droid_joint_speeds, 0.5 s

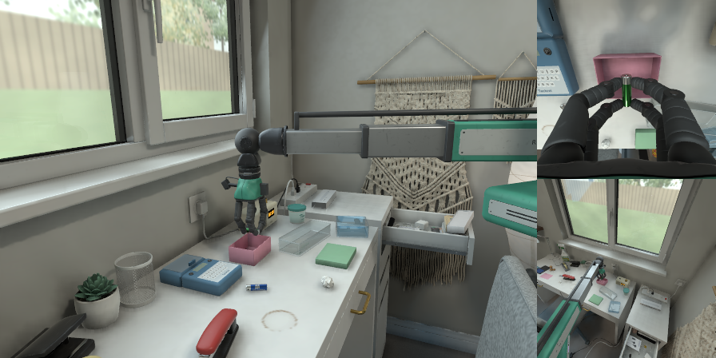R joints -62 171 171 0 -90 107, 439 724 85, -1 0 -100, 71 -71 -1, 9, tips 18 -12 146, 18 13 146, -18 13 146, -18 -12 146. Torso joints 751. Camera -481 993 446, 92 -32 -22, -34 -94 -3

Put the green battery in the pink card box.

[0.00, -0.001, -0.001, -0.01, 0.01, 0.00, 1.00, 0.000, 0.000, 0.000, 0.000, 0.000, 0.000, 0.000, 0.000, 0.000, 0.000, 0.000, 0.000, 0.000]
